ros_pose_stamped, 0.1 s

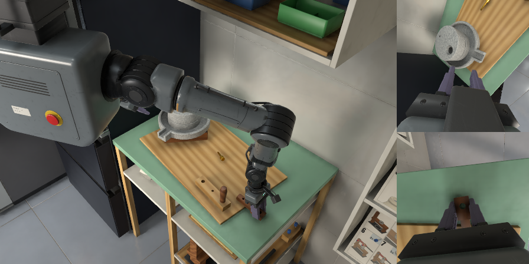R 181 -587 23, -9 -18 -98, -91 42 0, 31. L 387 -73 251, 53 -35 -77, -78 15 -61, 38. Base. Camera -619 -580 1125, 71 21 -67, 29 -96 1
right_pose: {position: {x: 0.1809, y: -0.5871, z: 0.0234}, orientation: {x: 0.535, y: -0.839, z: 0.052, w: 0.085}}
right_gripper: {position: 0.0312}
left_pose: {position: {x: 0.3871, y: -0.0730, z: 0.2513}, orientation: {x: -0.570, y: 0.749, z: -0.318, w: 0.112}}
left_gripper: {position: 0.0384}
base: {forward: 0.0000, left: 0.0000, turn_left: 0.000}

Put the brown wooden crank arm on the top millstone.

right_pose: {position: {x: 0.1814, y: -0.5870, z: 0.0295}, orientation: {x: 0.535, y: -0.839, z: 0.052, w: 0.084}}
right_gripper: {position: 0.0000}
left_pose: {position: {x: 0.3872, y: -0.0733, z: 0.2515}, orientation: {x: -0.570, y: 0.749, z: -0.318, w: 0.112}}
base: {forward: -0.0001, left: -0.0001, turn_left: 0.000}
